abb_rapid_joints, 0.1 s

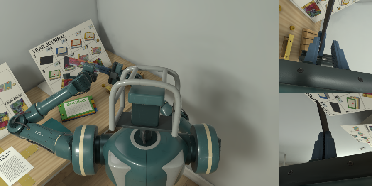R joints 58 -10 -45 54 -54 31 31, 589 228 178, 24 94 23, -36 30 -88, 2. L joints 70 64 -49 131 -139 76 132, 517 249 221, 92 -4 -39, 36 -29 89, 26. Torso joints 247. Base. Camera -556 30 1071, 73 -1 -68, -1 -100 0
T_ROB_R: MoveAbsJ [58.5,-9.8,-45.1,54.3,-53.6,31.4,30.6], vmax, fine, tool0;
T_ROB_R: g_MoveTo 1.5;
T_ROB_L: MoveAbsJ [70.2,64.2,-49.4,131.3,-139.1,76.2,131.9], vmax, fine, tool0;
T_ROB_L: g_MoveTo 25.9;
Set_torso [247.5];
Set_base [0.0,0.0,0.0];

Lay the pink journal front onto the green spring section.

T_ROB_R: MoveAbsJ [58.3,-9.7,-45.2,54.5,-53.7,31.2,30.6], vmax, fine, tool0;
T_ROB_R: g_MoveTo 0.0;
T_ROB_L: MoveAbsJ [77.3,63.8,-46.9,131.7,-126.8,82.8,126.2], vmax, fine, tool0;
T_ROB_L: g_MoveTo 30.9;
Set_base [-0.2,-0.1,0.0];
